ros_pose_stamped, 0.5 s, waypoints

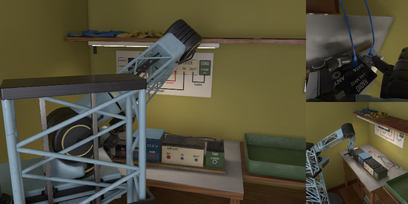R 588 -190 55, 55 34 -77, 49 62 62, 25, tips 0 -25 158, 30 124 157, 0 23 160, -30 124 157. Base. Camera -719 98 636, 88 -40 -24, -41 -91 1
pose: {position: {x: 0.5877, y: -0.1903, z: 0.0554}, orientation: {x: 0.343, y: 0.875, z: 0.273, w: 0.206}}
gripper: {position: 0.0252}
thumb: {thumb_x: 0.0000, thumb_y: -0.0254, thumb_z: 0.1575}
index: {index_x: 0.0303, index_y: 0.1242, index_z: 0.1575}
middle: {middle_x: 0.0000, middle_y: 0.0232, middle_z: 0.1602}
ring: {ring_x: -0.0303, ring_y: 0.1240, ring_z: 0.1570}
base: {forward: 0.0000, left: 0.0000, turn_left: 0.000}

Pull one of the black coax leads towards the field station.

pose: {position: {x: 0.5654, y: -0.2049, z: 0.0962}, orientation: {x: 0.343, y: 0.878, z: 0.264, w: 0.204}}
gripper: {position: 0.0224}
thumb: {thumb_x: 0.0000, thumb_y: -0.0234, thumb_z: 0.1575}
index: {index_x: 0.0303, index_y: 0.1247, index_z: 0.1571}
middle: {middle_x: 0.0000, middle_y: 0.0218, middle_z: 0.1602}
ring: {ring_x: -0.0303, ring_y: 0.1243, ring_z: 0.1566}
base: {forward: -0.0002, left: 0.0000, turn_left: 0.000}
